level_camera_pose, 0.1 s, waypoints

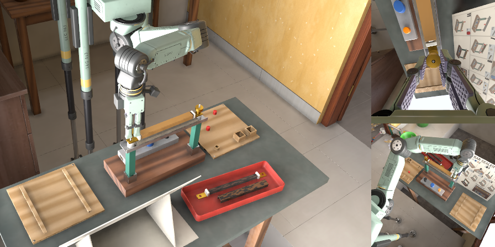R -80 891 947, 0 100 0, 42 0 -91, 25. Base. Camera 1166, 7 67 74, 100 -10 0
R480723487500600500542500409025 B500500500

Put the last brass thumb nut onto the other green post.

R480724487500600500541500409020
